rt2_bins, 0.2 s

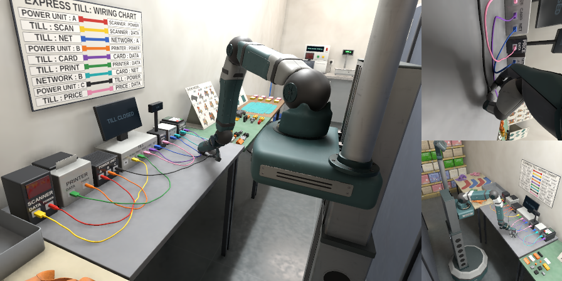R 485 -390 802, 0 -65 -76, 100 0 0, 2, tips 18 34 106, 19 57 108, 6 45 63. Base. Camera 22 709 1343, 36 -86 -36, -91 -40 5

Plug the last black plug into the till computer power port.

0 128 128 128 128 128 128 255 128 127 129 127 128 129 128 127 130 128 128 128
